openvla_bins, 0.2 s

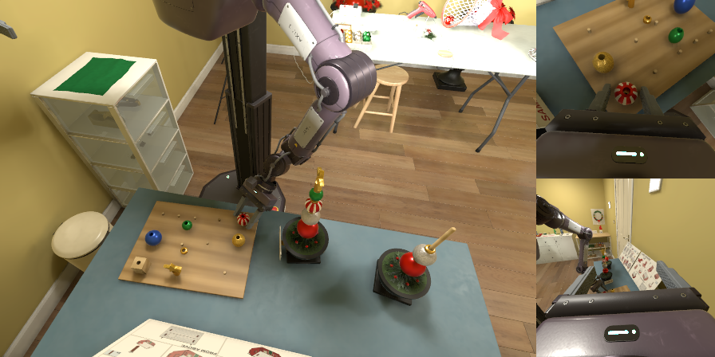R -533 -249 472, 86 44 -26, -50 60 -62, 110. L -79 129 840, -51 82 27, -67 -57 47, 53. Base. Camera 765, 1 -63 -78

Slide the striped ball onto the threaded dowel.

128 128 128 128 128 128 255 128 128 129 128 128 128 123 128 128 128
